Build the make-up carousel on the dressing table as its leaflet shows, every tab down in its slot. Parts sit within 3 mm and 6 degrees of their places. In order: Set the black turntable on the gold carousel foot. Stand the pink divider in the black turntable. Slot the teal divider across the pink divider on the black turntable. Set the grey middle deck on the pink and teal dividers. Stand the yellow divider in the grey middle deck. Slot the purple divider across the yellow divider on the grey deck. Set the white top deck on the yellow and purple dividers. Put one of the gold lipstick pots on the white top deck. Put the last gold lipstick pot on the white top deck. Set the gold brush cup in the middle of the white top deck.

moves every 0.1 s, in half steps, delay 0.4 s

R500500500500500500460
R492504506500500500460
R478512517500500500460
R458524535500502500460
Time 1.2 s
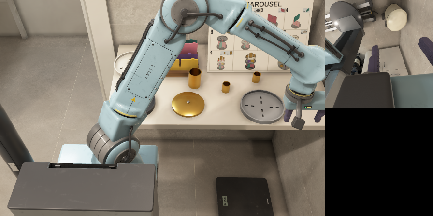C548 R584680399500600500600500497072e510596409

R439534550500502500467
R430538558500504500500
R425542561500504500500
R425542561500504500500
R424542560500504500500
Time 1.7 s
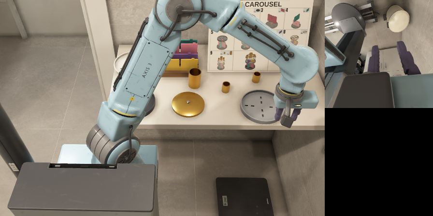C548 R576685405500600500600500496019e504594411

R423542561500506500500
R424542562
R424542562500504500500e466502532
R424542562500504500500e467506536
R424542562500506500500e471508536
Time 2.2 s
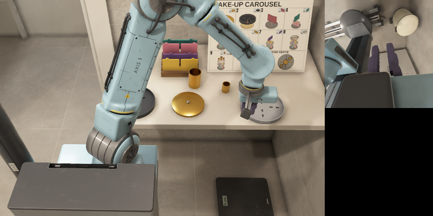C548 R557695420500600500600500492015e496592415

R424542560e473508535
R423542561501504502500e470512539
R424542562501504502500
R425542561500504500500
R424542562500506500500
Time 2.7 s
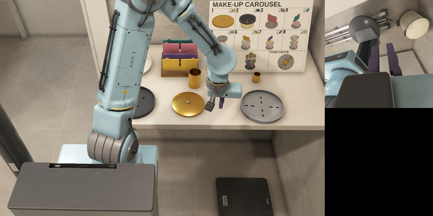C548 R536707437500600500599500488015e487592423

R424542562500506500500
R424542562500504500500
R425540561500504500500
R425542561500504500500
R425542561501504502500
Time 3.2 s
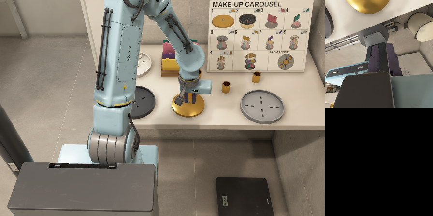C548 R516718453500600500599500483015e478597434

R428540557501504502500
R441532548
R455524537502502499500
R475512521e474514515
R490504507500500500500e486506507
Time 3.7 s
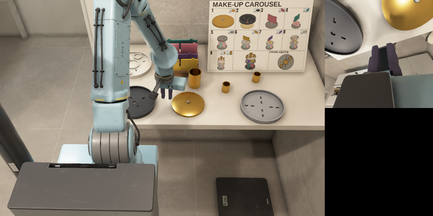C548 R495730470500600500598500480015e467605447

hold
hold
R500502500
R496518498
R493534497
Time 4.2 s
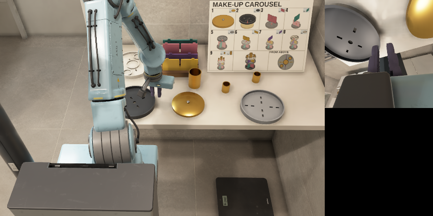C548 R486734476500600500598500478015e459610453

R492546496500502500500
R492548496
R498538497
R502526499
R503512501
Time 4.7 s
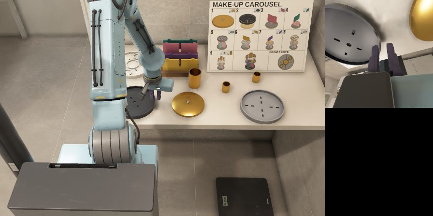C548 R486739476500600500598500478015e461612455

hold
hold
hold
R500500500500500500485
hold
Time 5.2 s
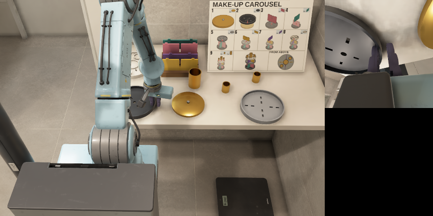C548 R485747476500600500597500478015e468617460

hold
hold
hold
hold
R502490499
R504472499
